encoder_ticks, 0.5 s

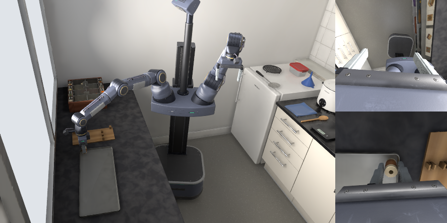R joints 37 70 -19 26 3 72 28, 534 -619 35, 0 0 -100, -94 -35 0, 34. L joints -19 15 3 60 -21 111 15, 428 208 517, 0 0 -100, 0 -100 0, 110. Torso joints 563. Base. Camera 1884 -136 1248, -83 1 -56, -2 100 5
2467,2840,1830,2348,2085,2862,2361,34,1836,2221,2083,2735,1812,3308,2222,110,563,0,0,2048

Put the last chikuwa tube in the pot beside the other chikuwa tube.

2464,2834,1829,2359,2083,2853,2356,30,1836,2221,2083,2735,1811,3308,2222,110,563,0,0,2048
